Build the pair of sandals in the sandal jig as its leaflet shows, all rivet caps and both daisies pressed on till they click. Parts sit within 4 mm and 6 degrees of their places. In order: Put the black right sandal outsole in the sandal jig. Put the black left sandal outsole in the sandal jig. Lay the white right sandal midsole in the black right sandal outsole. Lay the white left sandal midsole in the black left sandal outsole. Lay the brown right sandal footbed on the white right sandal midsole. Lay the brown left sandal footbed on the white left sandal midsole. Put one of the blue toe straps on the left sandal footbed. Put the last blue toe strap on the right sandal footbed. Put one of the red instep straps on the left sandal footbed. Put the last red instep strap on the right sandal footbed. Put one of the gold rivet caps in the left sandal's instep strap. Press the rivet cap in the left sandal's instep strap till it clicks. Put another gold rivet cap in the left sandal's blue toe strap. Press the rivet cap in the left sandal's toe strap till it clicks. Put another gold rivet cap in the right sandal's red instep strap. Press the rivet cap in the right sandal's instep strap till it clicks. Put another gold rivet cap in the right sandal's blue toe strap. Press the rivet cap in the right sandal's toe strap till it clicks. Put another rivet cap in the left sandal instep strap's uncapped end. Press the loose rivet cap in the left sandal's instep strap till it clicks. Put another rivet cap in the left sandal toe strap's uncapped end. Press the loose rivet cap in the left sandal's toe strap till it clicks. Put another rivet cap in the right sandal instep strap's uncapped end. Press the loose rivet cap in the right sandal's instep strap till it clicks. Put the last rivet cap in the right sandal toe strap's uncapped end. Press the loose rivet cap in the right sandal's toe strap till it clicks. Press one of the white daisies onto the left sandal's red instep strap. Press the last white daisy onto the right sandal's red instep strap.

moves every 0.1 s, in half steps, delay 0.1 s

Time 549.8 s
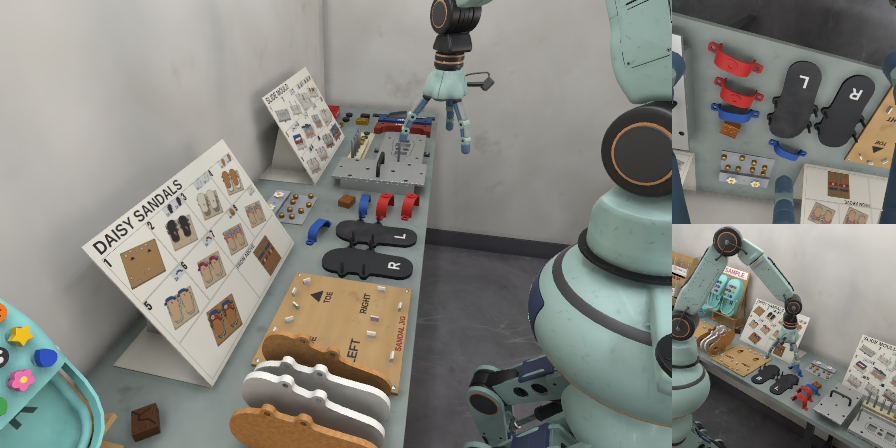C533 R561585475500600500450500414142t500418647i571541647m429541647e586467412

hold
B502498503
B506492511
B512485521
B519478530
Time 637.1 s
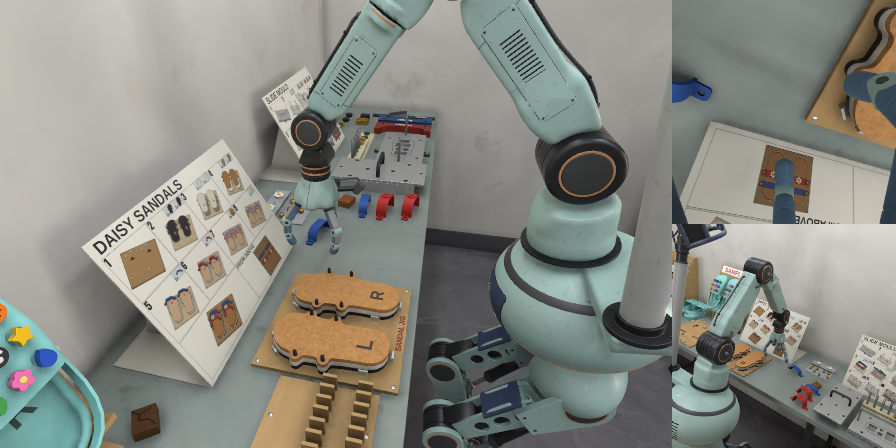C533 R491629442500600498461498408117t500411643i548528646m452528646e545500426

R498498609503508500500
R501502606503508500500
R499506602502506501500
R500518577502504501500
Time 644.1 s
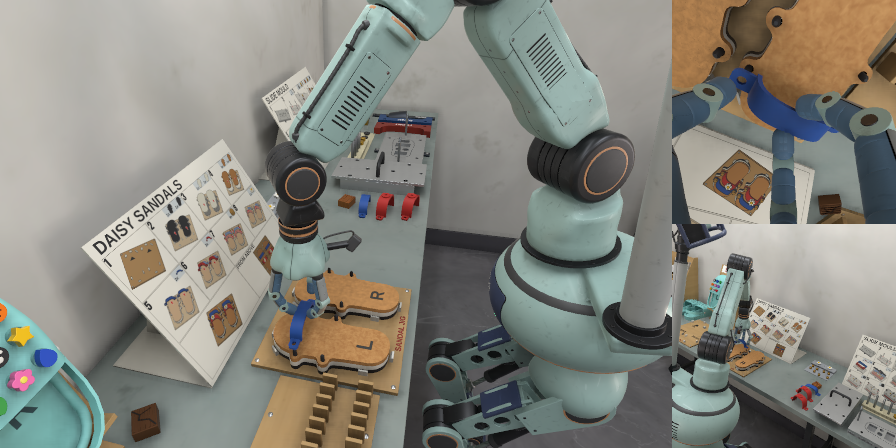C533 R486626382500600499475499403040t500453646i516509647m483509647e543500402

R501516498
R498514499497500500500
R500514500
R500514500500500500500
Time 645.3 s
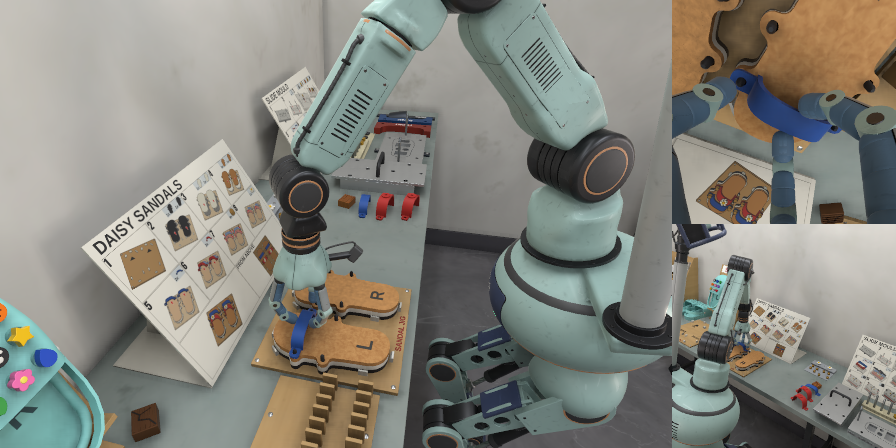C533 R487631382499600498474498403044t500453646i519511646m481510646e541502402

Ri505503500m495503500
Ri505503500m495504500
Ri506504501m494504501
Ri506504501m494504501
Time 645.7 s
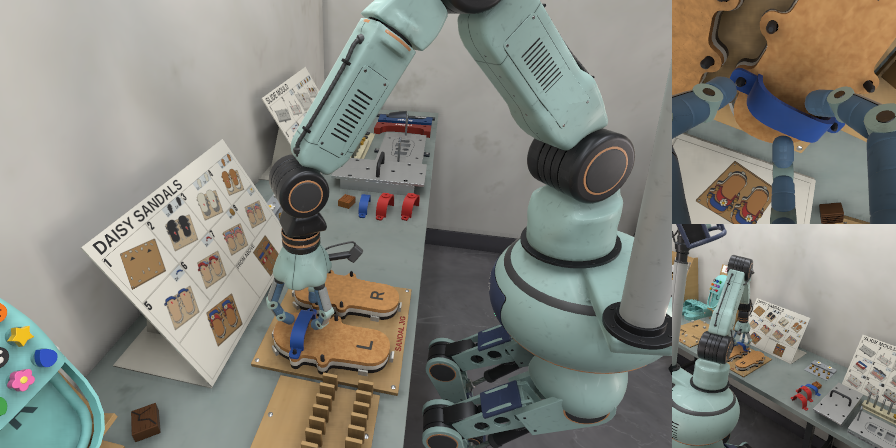C533 R487631382499600498474498403052t500453646i524513646m476513646e541502402

Ri506504501m494504501
hold
hold
hold
hold
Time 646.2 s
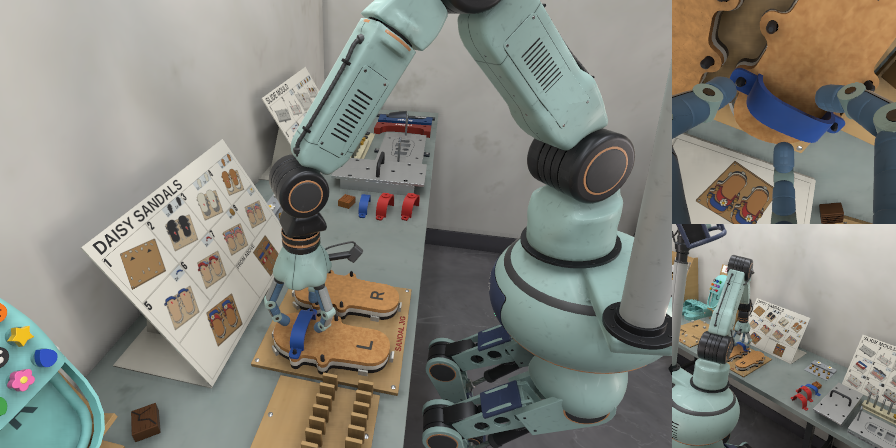C533 R487631382499600498474498403062t500453646i530518647m470518647e541502402

R502478504500504500500i501500500
R504458511500510500500
R510464535500524500500
R516482558500542500500
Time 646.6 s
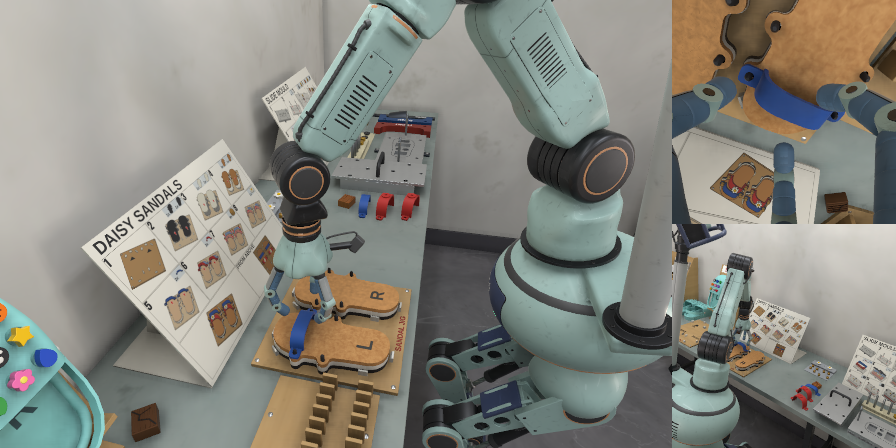C533 R487625384499600498468498405062t500453646i531518647m469518647e544500403

R518494568498550499500
R519500569500552497500
R518502571501552498500
R520504572501552498500
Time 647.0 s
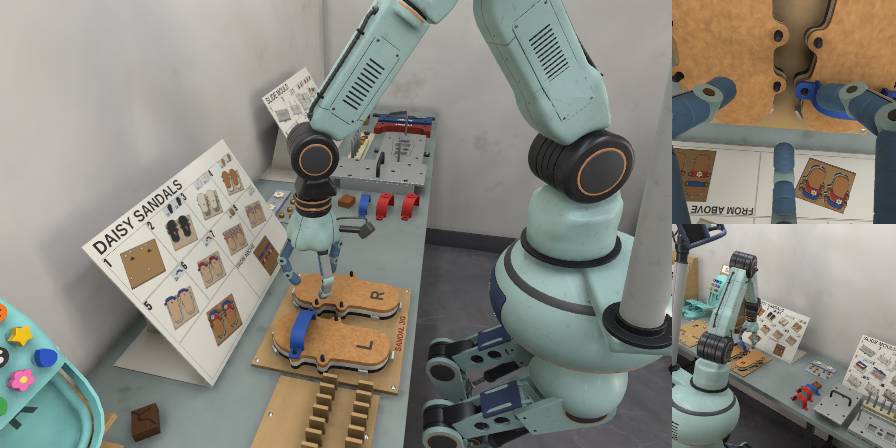C533 R492624399499600498435498424062t500453646i531518647m469518647e548496409

R521502571501552498500
R519502569501552498500
R518502571500552500500
R518502571500550500500
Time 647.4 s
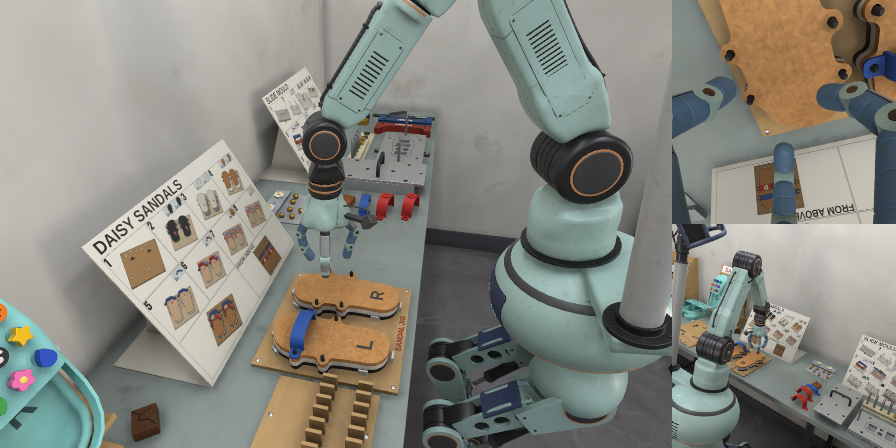C533 R496624414499600499411499455062t500453646i531518647m469518647e551494415

R518502571501552498500
R519504569501552498500
R519504569501552498500
R518502571501552498500
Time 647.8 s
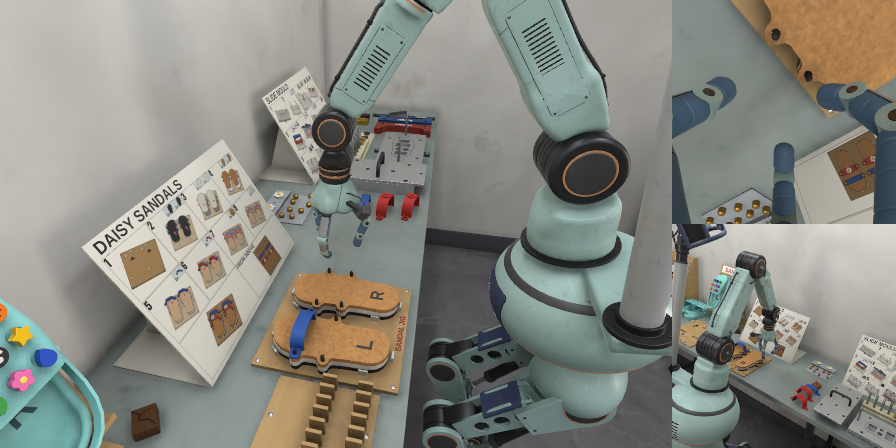C533 R501625430499600499400499494062t500453646i531518647m469518647e553493421

R518502571500552500500
R521502571500552500500
R521502571501552498500
R520504572501552498500
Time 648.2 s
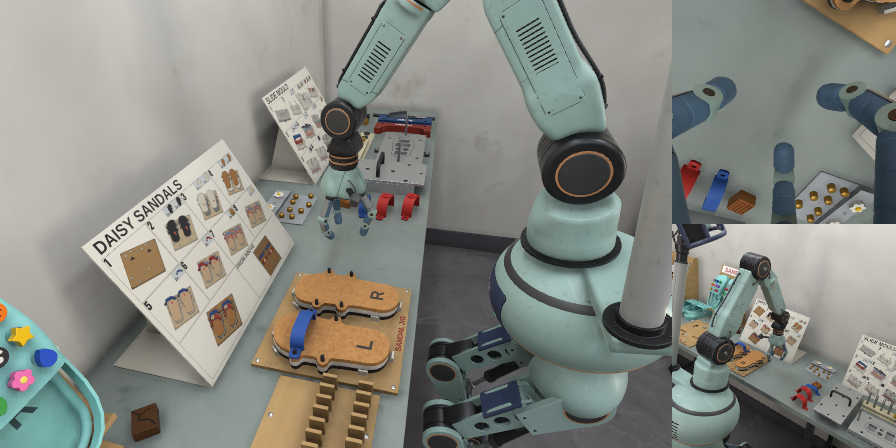C533 R505625445499600499406500533062t500453646i531518647m469518647e555493426

R518504571501552498500
R519502569501552498500
R518502568500550500500
R519502569500550500500
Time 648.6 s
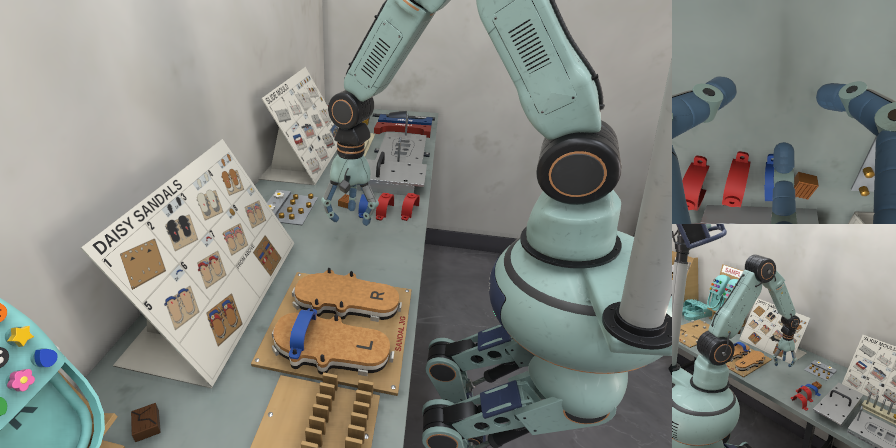C533 R510626461500600499426500568062t500453646i531518647m469518647e555494432

R519502569501552498500
R521504571501554498500
R518502571503550500500
R518502571503550500500
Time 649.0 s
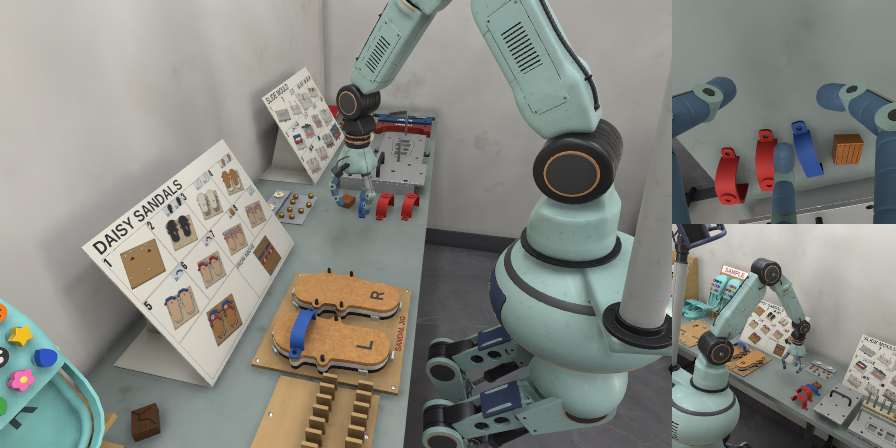C533 R514626476500600499459501591062t500453646i531518647m469518647e555496439

R519502569500552500500
R519504569500552500500
R519508569501552498500
R518510568503550500500
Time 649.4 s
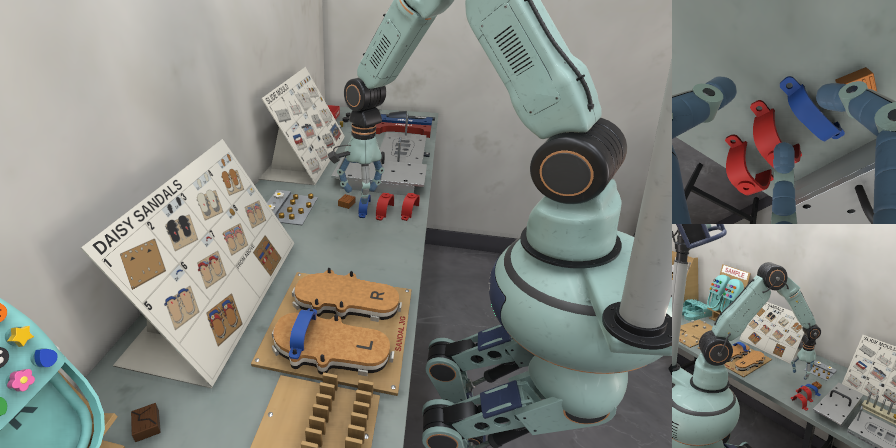C533 R519627492499600499497501600062t500453646i531518647m469518647e556499447

R514522551502536501500
R508530531500522500500
R502520513501510498500
hold
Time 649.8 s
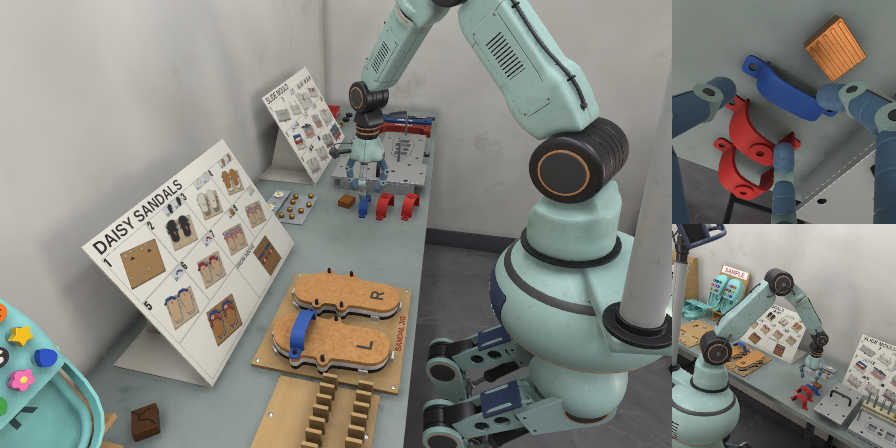C533 R521632502500600499522501598062t500453646i531518647m469518647e555504454

R501500498502500501500
hold
hold
Ri492496500m508496500
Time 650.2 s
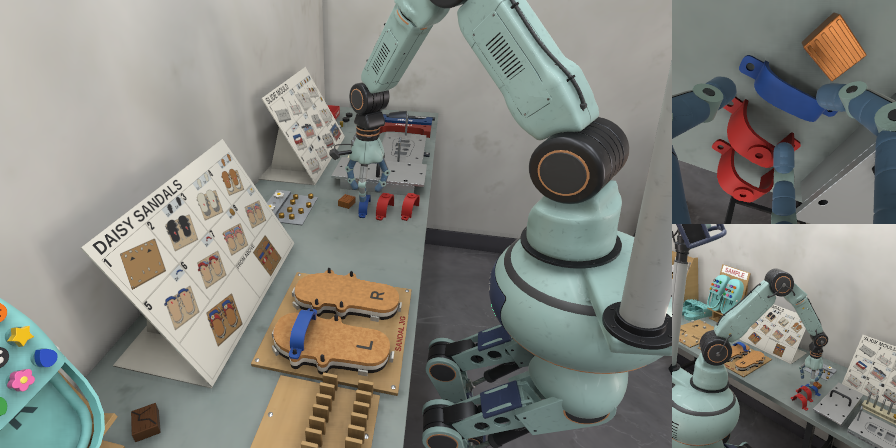C533 R522632502499600500522500598062t500453646i531518647m469518647e555504454

hold
Rm507496500
hold
hold
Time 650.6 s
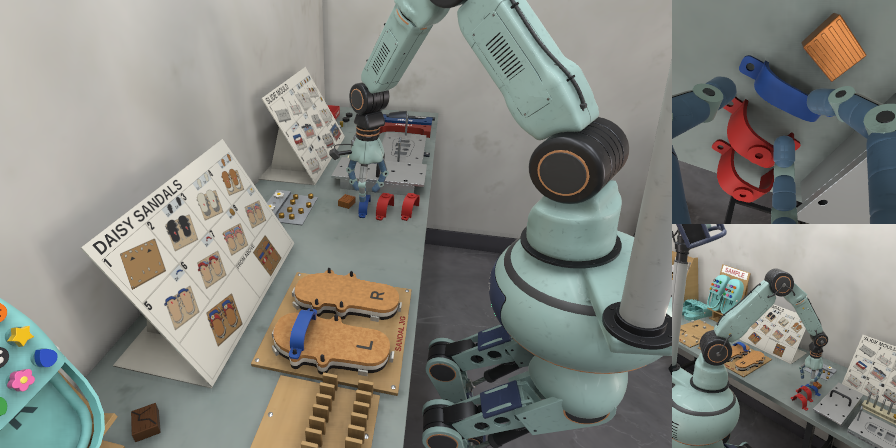C533 R521632502499600500522500598051t500453646i523514647m477514647e555504454

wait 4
R497514500
R496526499500498497500
R497528500
R499520502
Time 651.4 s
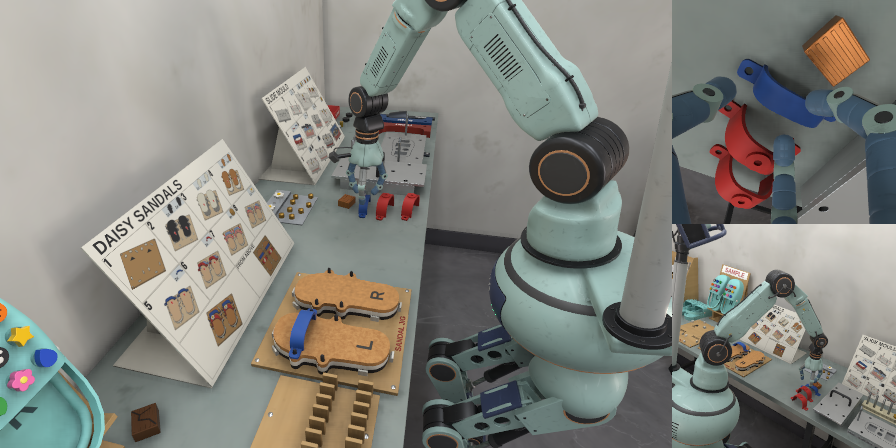C533 R521635501500600500522500598051t500453646i523514647m477513647e553506456

R500516500
R500514500
hold
R500502500
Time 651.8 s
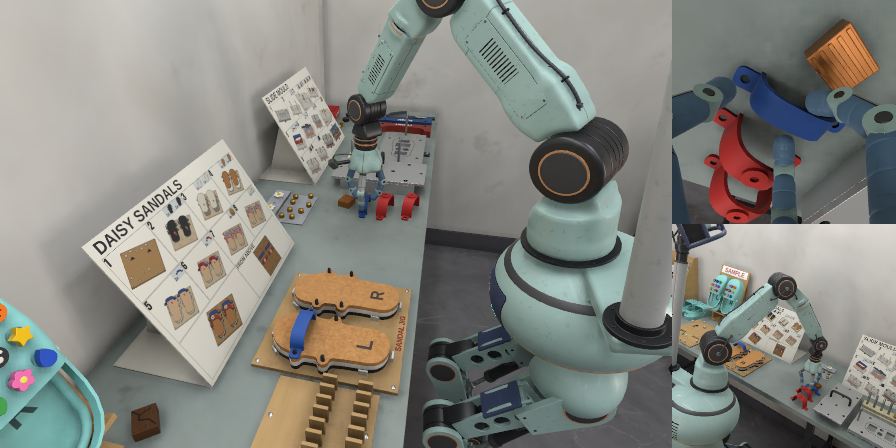C533 R521639502501600500521500598051t500453646i523514647m477513647e552508457

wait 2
Ri496498500m504498500
hold
Ri496497500m504497500
Ri496497500m504497500
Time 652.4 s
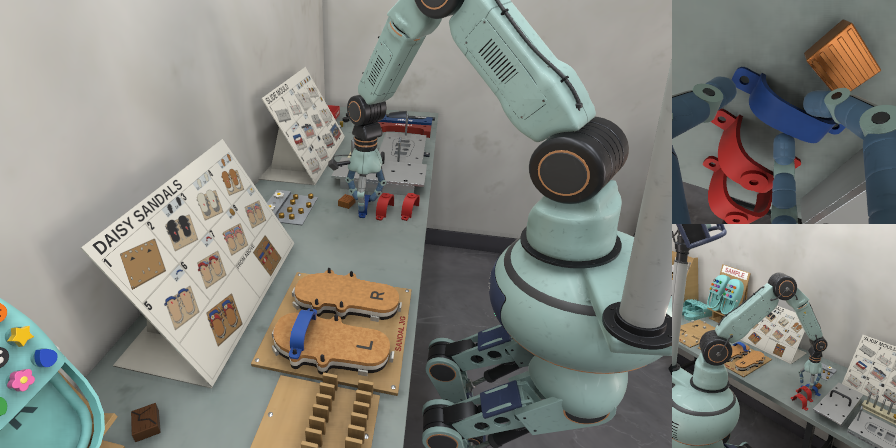C533 R521639502501600500521500598047t500453646i521512647m480512647e551508457

Rm503498500
Ri496498499m505498499
Ri494498499m506498499
Ri493498498m507498498
Rm507498498
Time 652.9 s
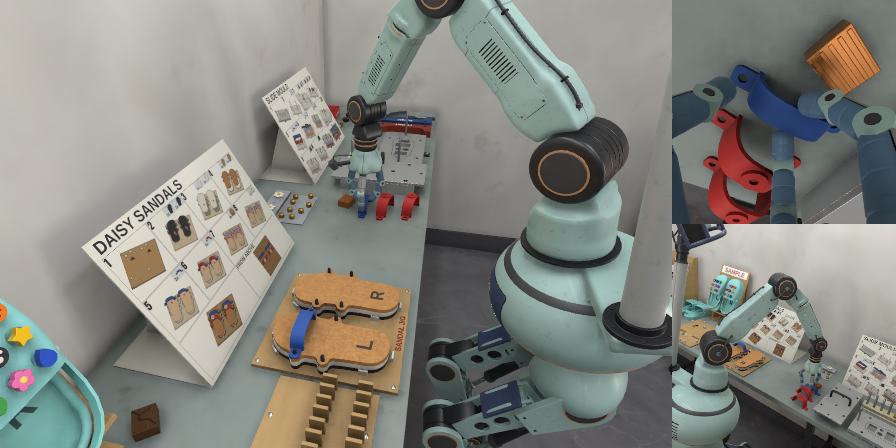C533 R521639502501600500521500598042t500453646i518510647m482509647e551508457

Ri492499497m508499497
Ri491499497
hold
R500498500
R500488500
R500474494
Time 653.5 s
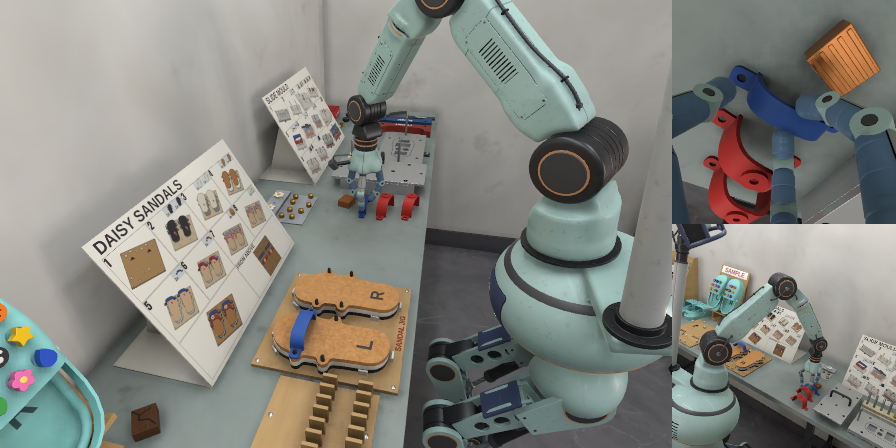C533 R521639502501600500521500598040t500453646i516509647m483509647e552508457

R494460476
R487454454
R480462428
R476472411499502502500
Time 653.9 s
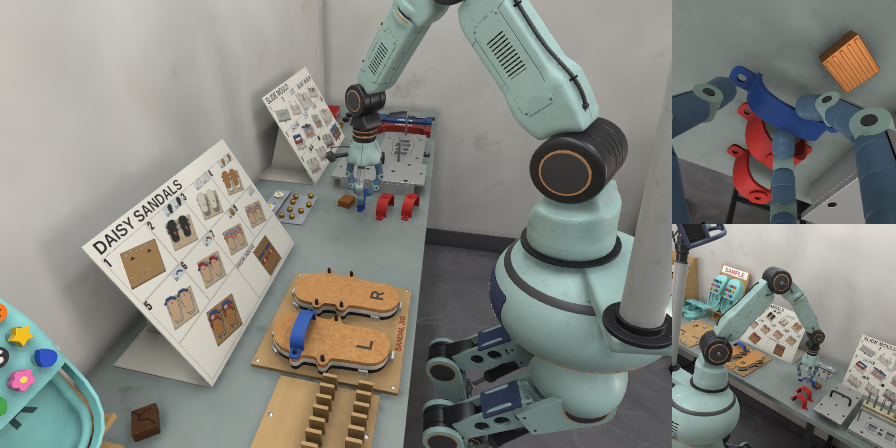C533 R519630495500600500521500598040t500453646i516509647m483509647e554503451

R474482404
R473490403
R471492401
R473490400
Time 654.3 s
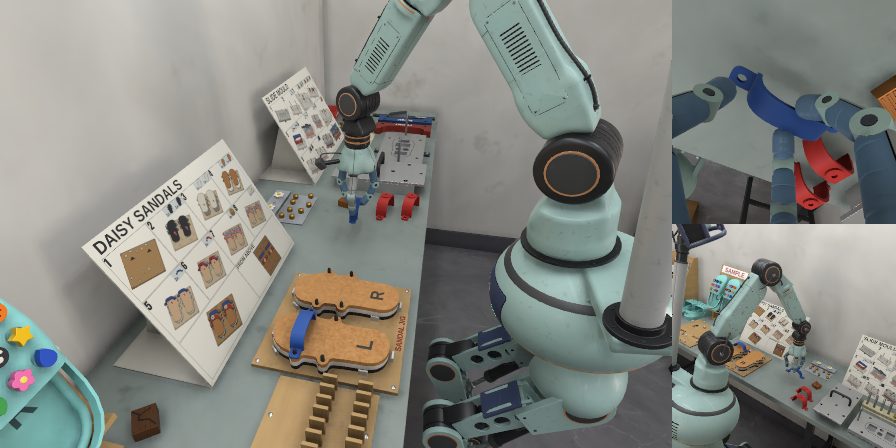C533 R513627473500600500522500598040t500453646i516509647m483509647e555497440

R474490401500502500500
R474490404
R473490403497502500500
R473492400
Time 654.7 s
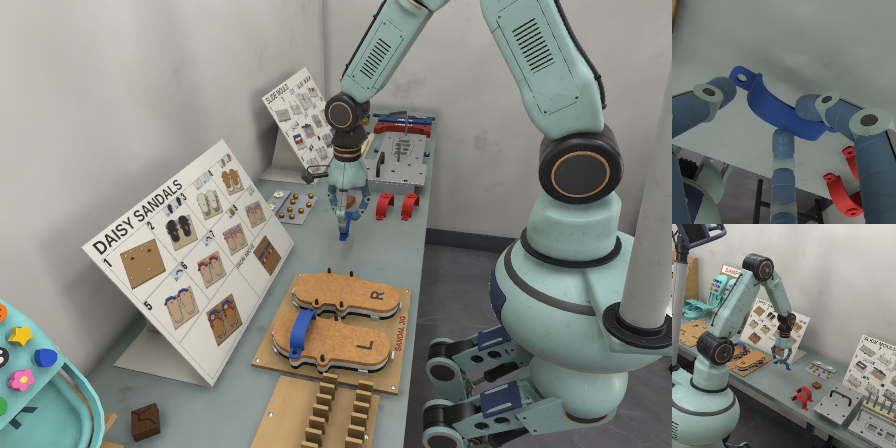C533 R507625452500600501523499597040t500453646i516509647m483509647e555493430

R473492400
R474490401
R474490401
R474492401497502500500
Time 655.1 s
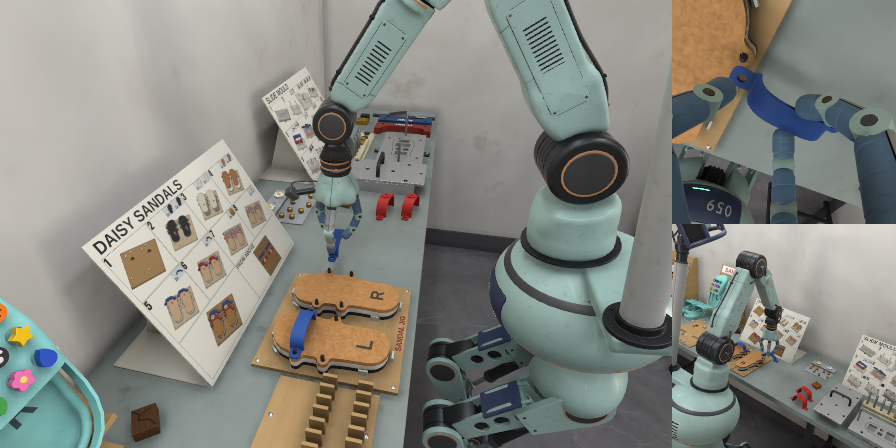C533 R500623430500600501523499597040t500453646i516509647m483509647e554492422

R473498406
R473502411
R482516435
R490526462
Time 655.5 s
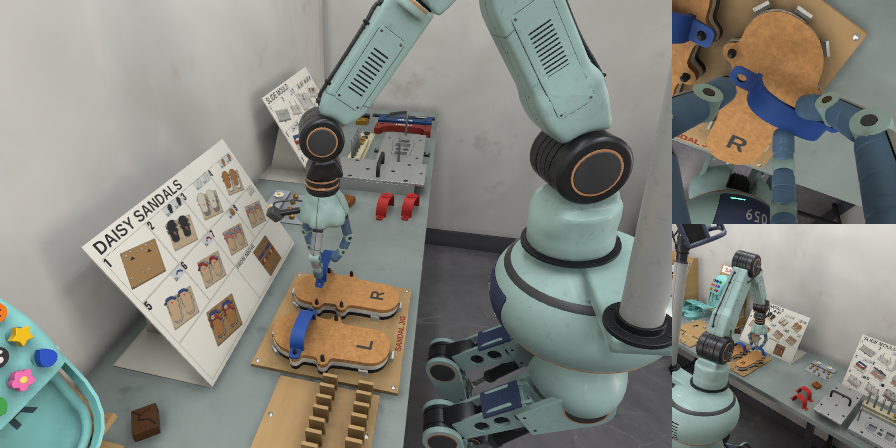C533 R495623410500600501524499597040t500453646i516509647m483509647e552494415

R496518486
R500506497
R500500500
hold
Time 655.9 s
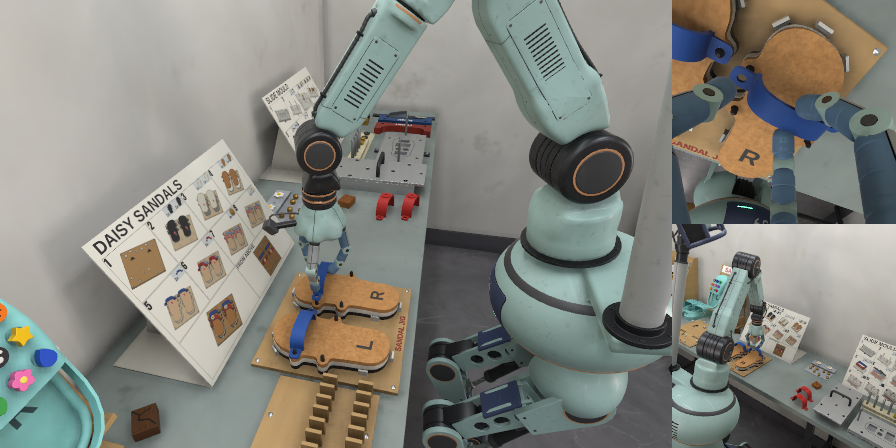C533 R494626407500600500524500597040t500453646i516509647m483509647e548496413

hold
R499506502502500501500
R499512504503498500500
R499514504
R499514502
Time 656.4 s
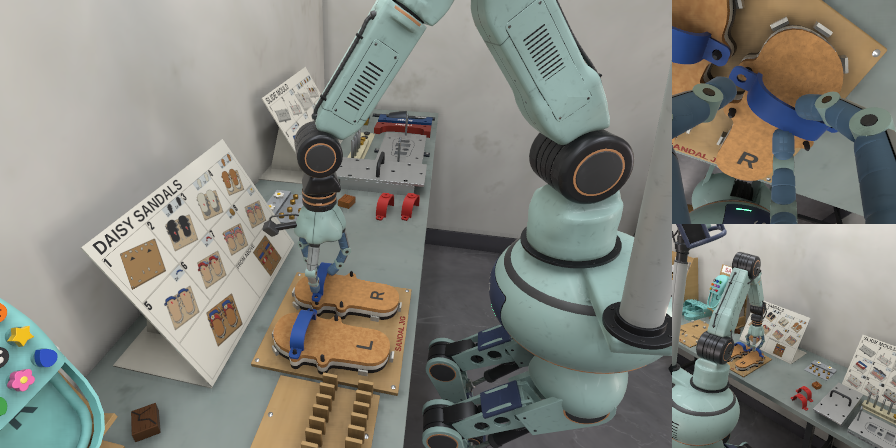C533 R494627408500600501524499597040t500453646i516509647m483509647e548496413

R500514500
R500512500
R500508500
hold
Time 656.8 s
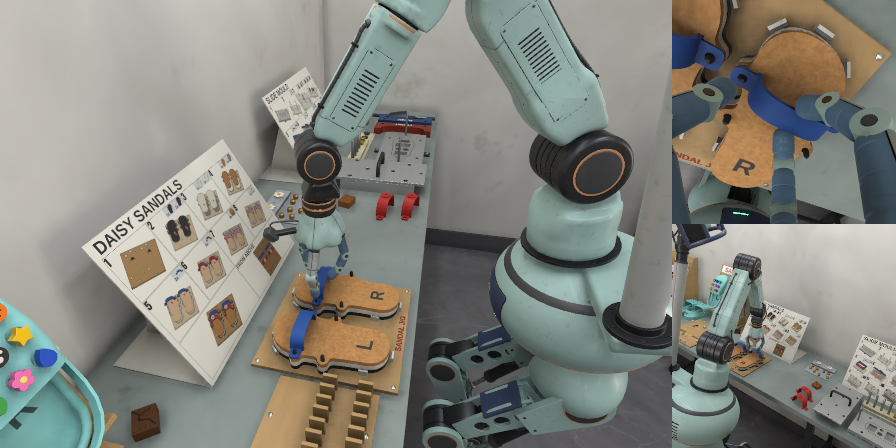C533 R493630408501600501523499597040t500453646i516509647m484509647e545498413

hold
hold
Ri504502499m496502499
hold
hold
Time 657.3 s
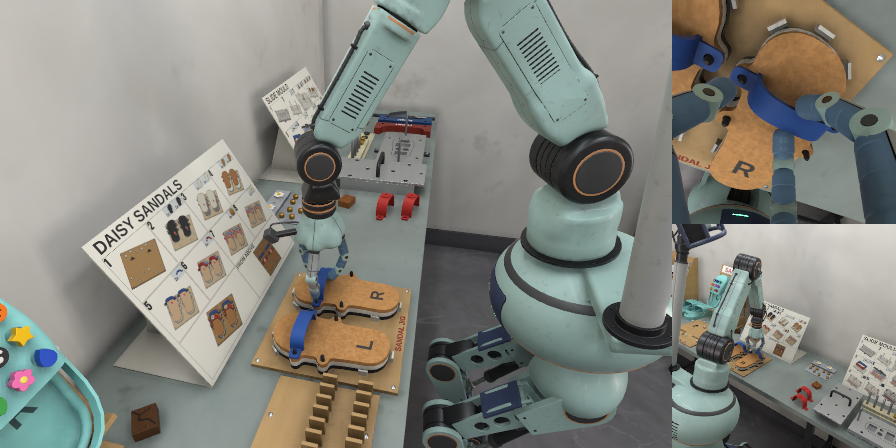C533 R493630408500600501523499597041t500453646i516509647m483509647e545498412

Ri504502499m496502499
Ri505503500m495503500
Ri505503500m495504500
Ri506504501m494504501
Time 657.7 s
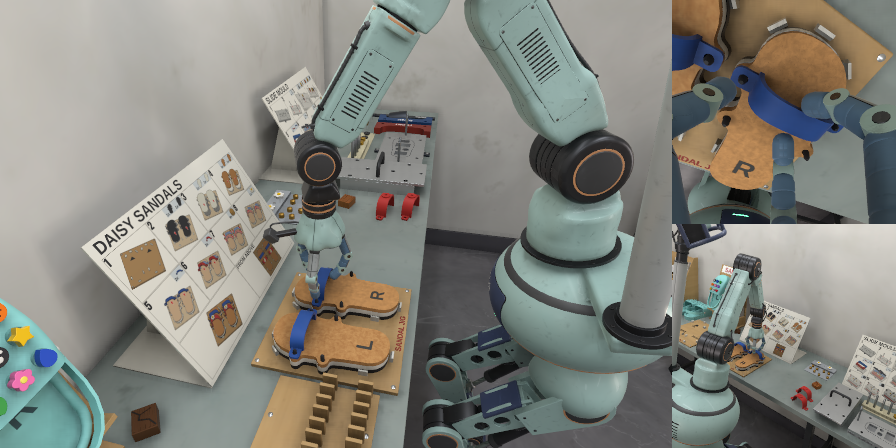C533 R493630408500600501523499597048t500453646i521512645m478512645e545498412

Ri506504501m494504501
Ri506504501m494504501
hold
hold
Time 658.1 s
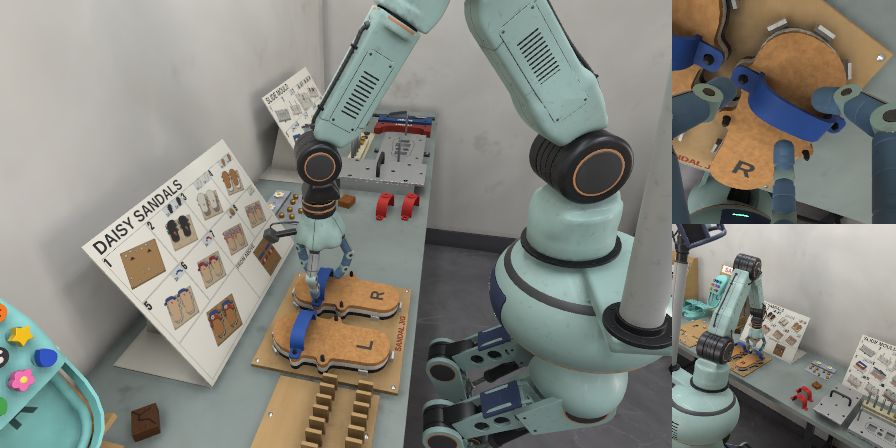C533 R493630408500600501523499597059t500453646i528516646m472516647e545498412

hold
R502480504
R507460514500502500500i501500500
R521462547500504500500
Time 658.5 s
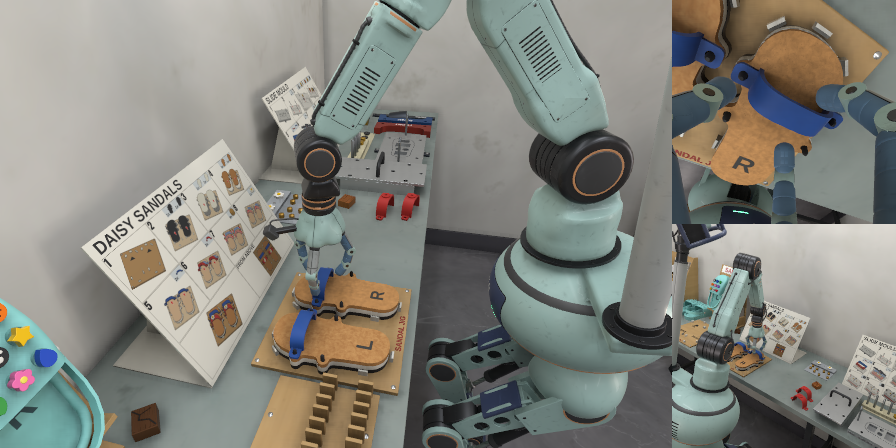C533 R494627408500600501524499597062t500453646i530518647m469518647e546497413

R536478578500504500500
R541490593500506500500
R543496597500506500500
R543498600501506498500
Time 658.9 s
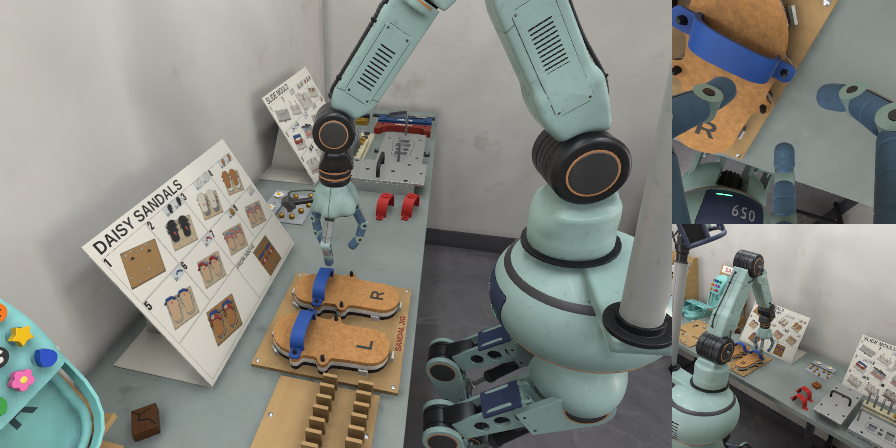C533 R502623425500600500527500596063t500453646i531518647m469518647e554492418

R544500599501506498500
R543500597503506500500
R541502596503506500500
R543502597501506498500
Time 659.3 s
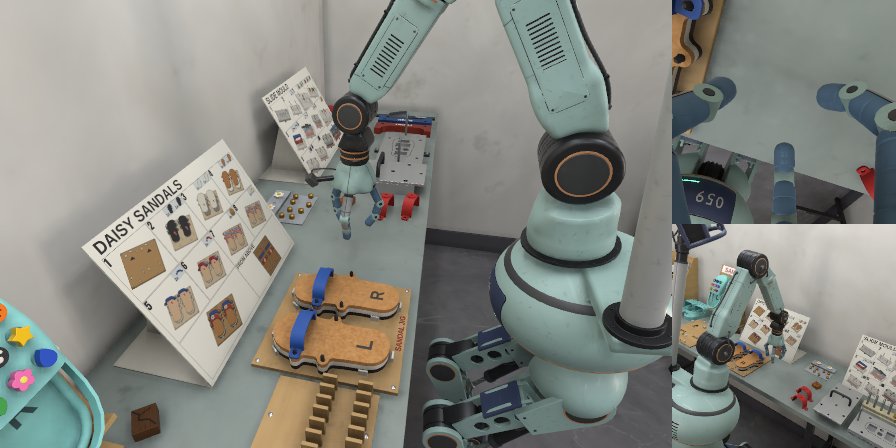C533 R512623447500600500532500595063t500453646i531518647m469518647e559490425

R544500599501508498500
R544500599501508498500
R543500597501506498500
R543502600502506501500
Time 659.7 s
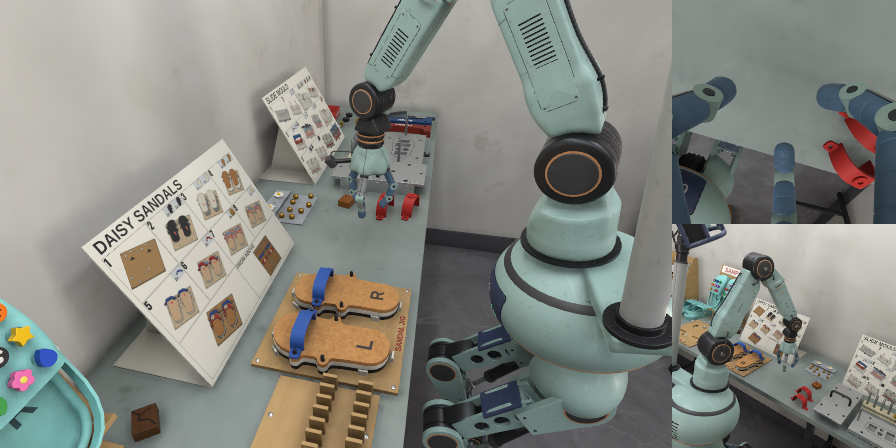C533 R522623468500600500537500593063t500453646i531518647m469518647e561491433

R544502599502506501500
R543504597501506498500
R538510588501506498500
R529522567
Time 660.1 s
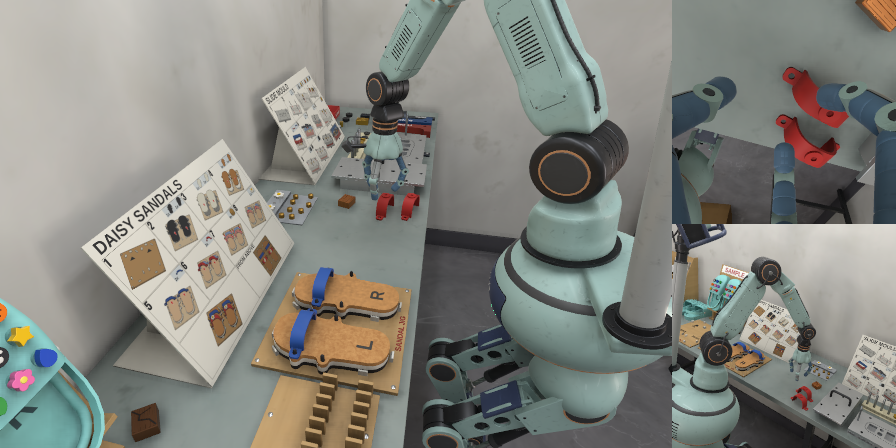C533 R531623489499600499541501591063t500453646i531518647m469518647e563493442

R517528541501502498500
R507520516
hold
hold
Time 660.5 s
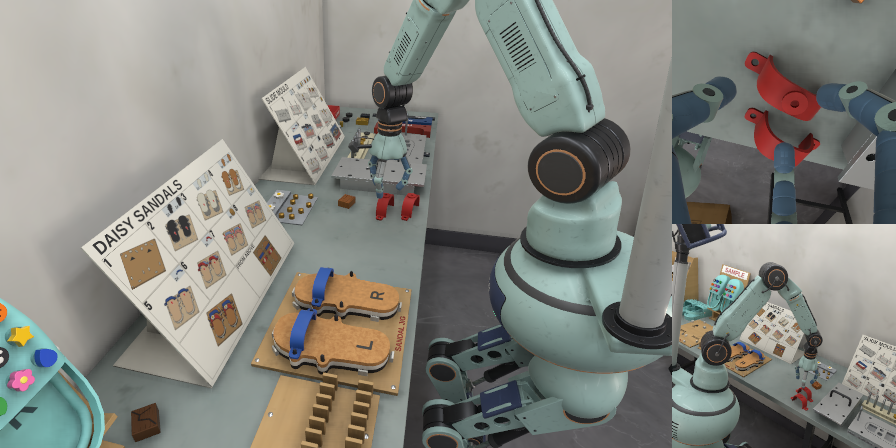C533 R535628497500600500543501590063t500453646i531518647m469518647e562497450

hold
R497514500
R496528502
R497528500503500500500
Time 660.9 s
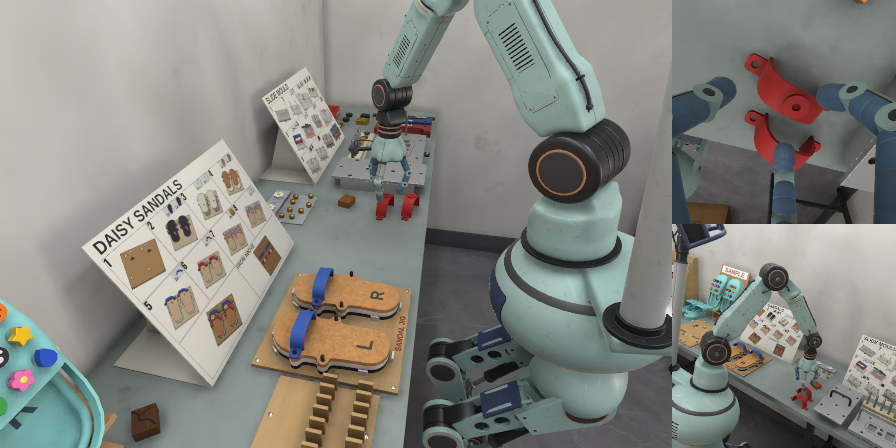C533 R535630497500600500542500591063t500453646i531518647m469518647e561498451

R500522500
R500518500
R500514500
hold
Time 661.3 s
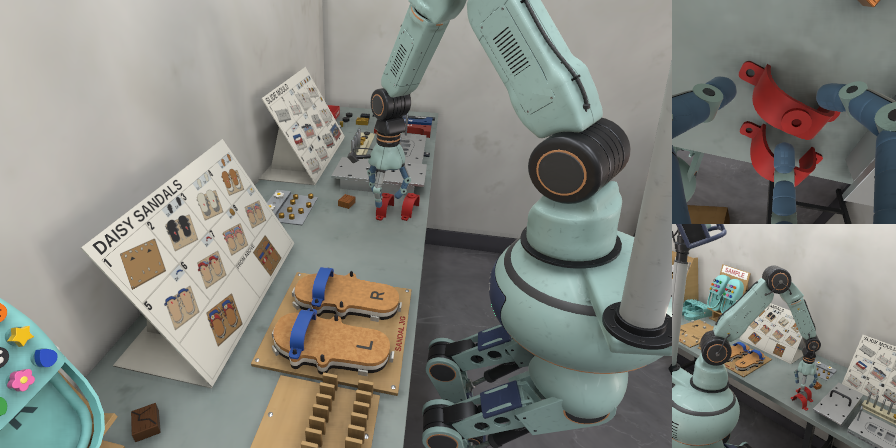C533 R534635497500600501542499591063t500453646i531518647m469518647e559500453

R500502500
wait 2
Ri496498501m503498501
hold
Rm503498501
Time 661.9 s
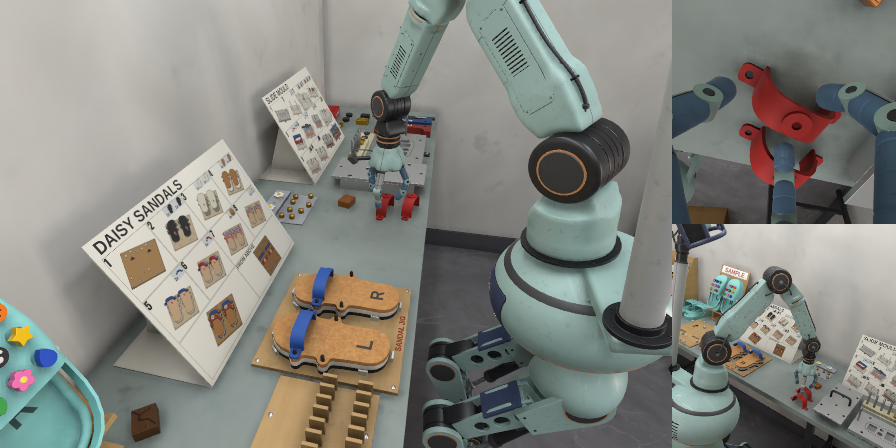C533 R534635497500600501542499591061t500453646i530517647m470518647e559501453

Ri496498500m504497500
Ri495497500m505497500
Ri495497500m505497500
Ri495497500m505497500
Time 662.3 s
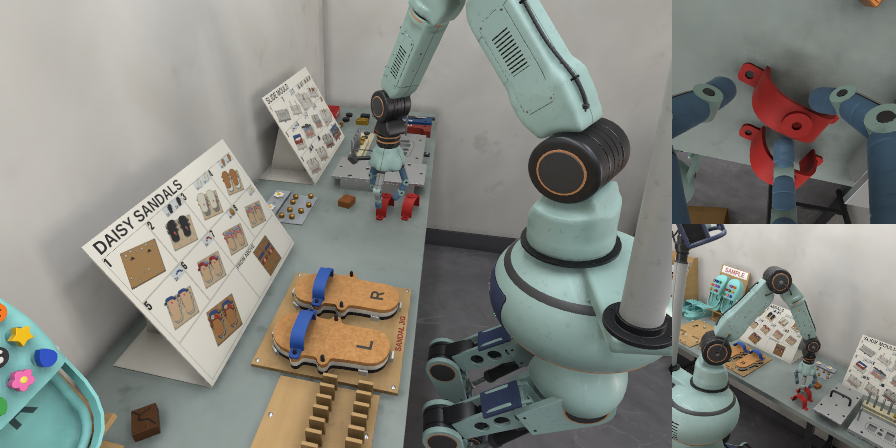C533 R534635497500600501542499591053t500453646i525514648m475514648e559501453

Ri495497499m505497499
Ri494497499m506497499
Ri495497499m505497499
hold
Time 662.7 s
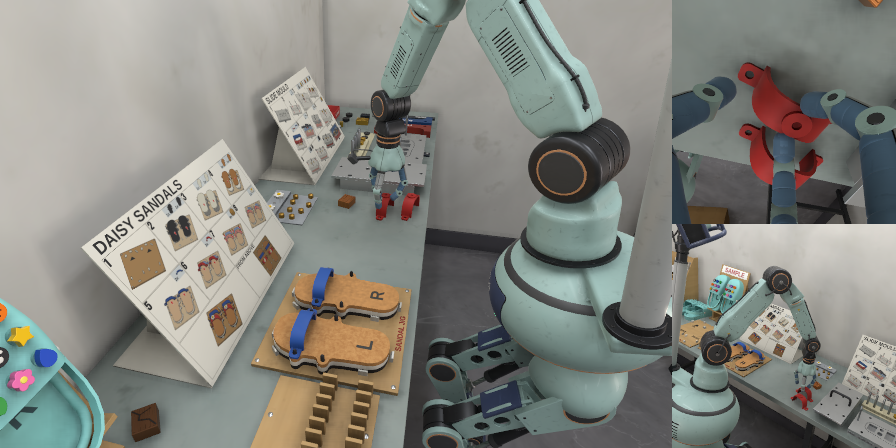C533 R534635497500600501542499591044t500453646i519511647m481511647e559501453

Rm503498500
R500498500i497499499m504498499
R498486499i496499499m505498498
R499474492i495499499m506498498
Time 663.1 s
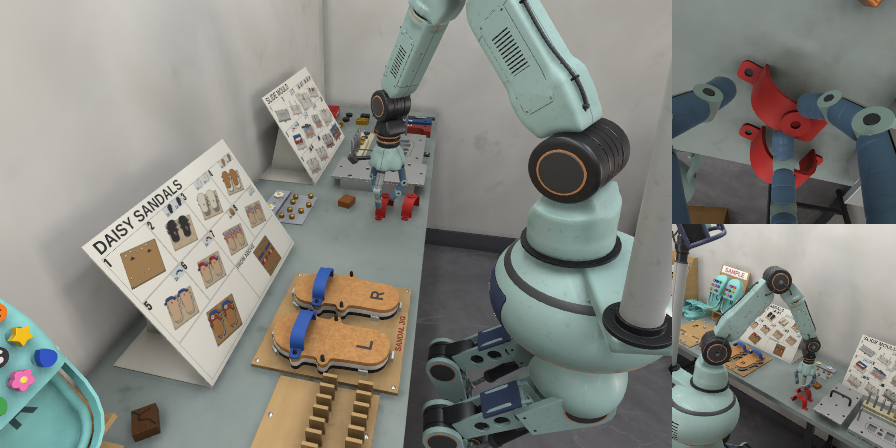C533 R534634497500600501542499591041t500453646i518510647m483509647e559500453

R499470462500498500500i494499498m506499497
R496470431500496500500
R494476408500496500500i493499498m506500498
R494484397497496500500
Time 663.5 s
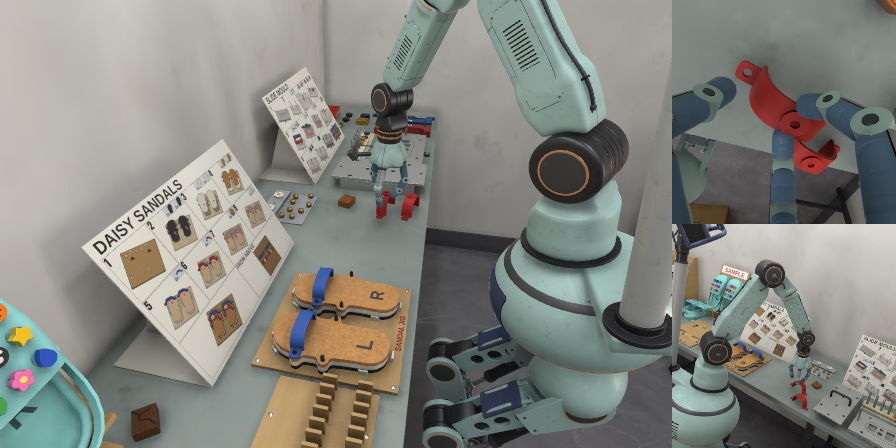C533 R533628486500600502541499591040t500453646i517509647m484509646e561495446

R492488396497496500500
R492488393498496499500
R492490393498496499500
R489490390497496500500
